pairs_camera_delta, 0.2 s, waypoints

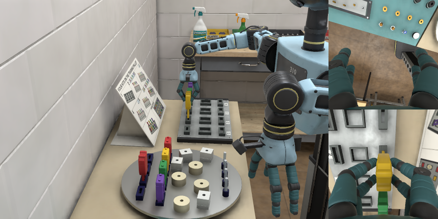R 112 -55 1840, 1 96 29, -99 -2 10, 18, tips 19 -16 131, 19 18 131, -19 18 131, -19 -17 131. L 227 168 837, 2 91 42, -16 -41 90, 112, tips 19 66 131, 19 -66 131, -19 -66 131, -19 66 131. Base. Camera 843, -2 -91 -42

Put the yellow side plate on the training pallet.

R: position x=+0 y=+5 z=+2 rotation rx=+0.1 ry=+0.0 rz=+0.0 grip=-15 thumb thumb_x=+0 thumb_y=+11 thumb_z=-4 index index_x=+0 index_y=-18 index_z=-7 middle middle_x=+0 middle_y=-18 middle_z=-8 ring ring_x=+0 ring_y=+18 ring_z=-7 | L: position x=+0 y=+0 z=+0 rotation rx=+0.0 ry=+0.0 rz=+0.1 | base forward=+0 left=+0 turn_left=+0.0
